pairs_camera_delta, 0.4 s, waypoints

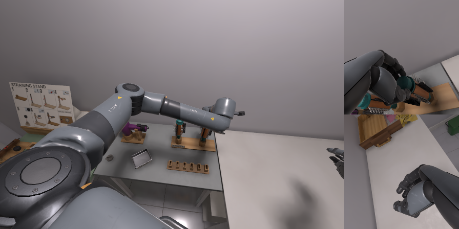R 589 144 444, 8 -21 97, 69 72 10, 17, tips 17 30 124, 25 64 124, 6 63 124, -13 40 66. L 205 39 687, -1 71 71, 12 70 -70, 28, tips 17 -25 123, 26 -70 124, 6 -70 125, -13 -42 57. Base. Camera 756, 0 -71 -70

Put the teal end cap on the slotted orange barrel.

R: position x=-1 y=+0 z=+0 rotation rx=+0.0 ry=+0.1 rz=+0.0 grip=+1 thumb thumb_x=+1 thumb_y=+0 thumb_z=+0 index index_x=+0 index_y=+0 index_z=+0 middle middle_x=+0 middle_y=+0 middle_z=+0 ring ring_x=+0 ring_y=+0 ring_z=+0 | L: position x=-2 y=+1 z=+1 rotation rx=-0.4 ry=+36.9 rz=+35.9 grip=-15 thumb thumb_x=+1 thumb_y=-17 thumb_z=-4 index index_x=-1 index_y=+8 index_z=-2 middle middle_x=+0 middle_y=+8 middle_z=-3 ring ring_x=+0 ring_y=+1 ring_z=+0 | base forward=+0 left=+0 turn_left=+0.0
